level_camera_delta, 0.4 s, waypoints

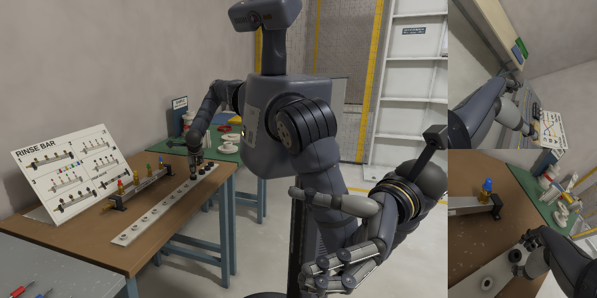R -158 529 1213, 0 100 0, -11 0 99, 49, tips 15 15 125, 24 79 126, 7 79 125, -10 40 66, -22 39 60. L 93 212 303, -100 -5 5, 7 -33 94, 96, tips 15 12 123, 21 -106 124, 4 -106 125, -13 -107 122, -28 -104 102. Base. Camera 575, -1 33 94, 100 3 0

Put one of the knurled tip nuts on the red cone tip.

R500521499500500500485t500507500i500491500m500492500r500500500l500500499 L499500500 B500500500
